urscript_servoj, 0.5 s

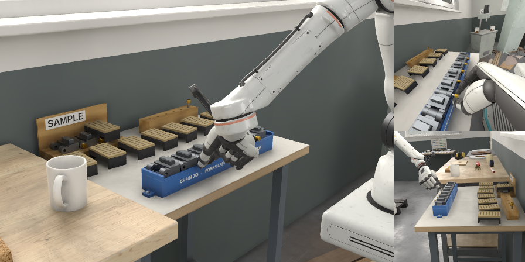R joints -57 15 119 -77 89 161, 480 250 62, 62 0 -78, 0 -100 0, 2, tips 21 49 176, 23 80 178, 9 64 89, -15 60 80, -31 59 73. Torso joints 430. Base. Camera -282 1168 538, 62 -71 -32, -75 -66 2
servoj([-1.0035, 0.2636, 2.0746, -1.3355, 1.5541, 2.8173])
rq_move(252)
set_thumb([0.021, 0.049, 0.176])
set_index([0.023, 0.080, 0.178])
set_middle([0.009, 0.064, 0.089])
set_ring([-0.015, 0.060, 0.080])
set_little([-0.031, 0.059, 0.073])
set_torso([0.430])
set_base([0.000, 0.000, 0.0000])

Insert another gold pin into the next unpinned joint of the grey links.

servoj([-1.0032, 0.2639, 2.0752, -1.3360, 1.5525, 2.8189])
rq_move(228)
set_thumb([0.021, 0.039, 0.176])
set_index([0.021, 0.094, 0.178])
set_middle([0.009, 0.062, 0.093])
set_ring([-0.015, 0.059, 0.082])
set_little([-0.030, 0.057, 0.076])
set_base([0.000, 0.000, -0.0002])
